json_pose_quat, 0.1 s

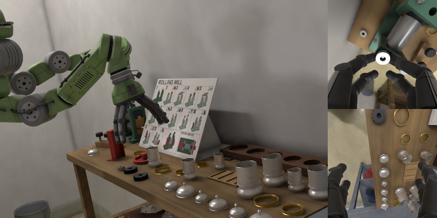R 380 -499 184, 14 -15 -98, 99 1 14, 126, tips 18 -74 147, 18 74 147, -18 74 147, -18 -74 147. L 665 210 175, -5 9 -99, -87 -50 0, 21, tips 18 19 146, 18 -18 147, -18 -15 147, -18 15 146. Base. Camera -134 -1593 430, 47 87 -16, 85 -50 -17
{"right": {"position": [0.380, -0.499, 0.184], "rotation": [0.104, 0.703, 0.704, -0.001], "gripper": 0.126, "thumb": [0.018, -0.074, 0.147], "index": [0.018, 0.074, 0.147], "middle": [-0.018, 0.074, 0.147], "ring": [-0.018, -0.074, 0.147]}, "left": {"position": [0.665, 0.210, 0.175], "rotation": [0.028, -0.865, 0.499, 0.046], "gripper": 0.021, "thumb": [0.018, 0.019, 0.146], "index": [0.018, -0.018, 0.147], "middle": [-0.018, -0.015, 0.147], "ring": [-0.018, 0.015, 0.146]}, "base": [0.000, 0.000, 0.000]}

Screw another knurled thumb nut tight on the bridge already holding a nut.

{"left": {"position": [0.664, 0.210, 0.174], "rotation": [0.028, -0.863, 0.502, 0.046], "gripper": 0.023, "thumb": [0.018, 0.020, 0.146], "index": [0.018, -0.020, 0.147], "middle": [-0.018, -0.010, 0.147], "ring": [-0.018, 0.010, 0.146]}}
